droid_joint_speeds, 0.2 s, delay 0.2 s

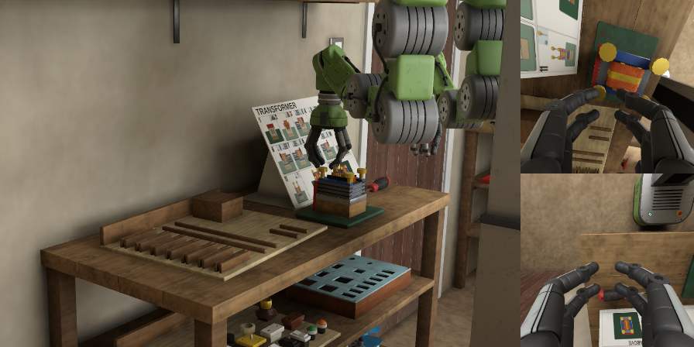R joints 51 -22 83 53 62 -151 -78, 332 -504 135, 0 0 -100, 0 100 0, 22, tips 18 -19 147, 18 19 147, -18 19 147, -18 -19 146. L joints -42 -1 86 20 49 -133 103, 432 -118 148, 0 0 -100, -98 -21 0, 23, tips 19 19 146, 18 -19 146, -18 -19 147, -18 19 147. Torso joints 766. Base. Camera -513 1476 536, 57 -79 -22, -81 -59 2

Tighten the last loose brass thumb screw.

[0.00, 0.00, 0.01, -0.01, 0.01, -0.01, 0.01, 0.82, 0.000, 0.000, 0.000, 0.000, 0.000, 0.000, 0.000, 0.000, 0.000, 0.000, 0.000, 0.000, 0.00, 0.01, -0.03, 0.01, 0.00, 0.01, 1.57, 0.82, 0.000, 0.000, 0.000, 0.000, 0.000, 0.000, 0.000, 0.000, 0.000, 0.000, 0.000, 0.000, -0.003, 0.000, 0.000, 0.00]
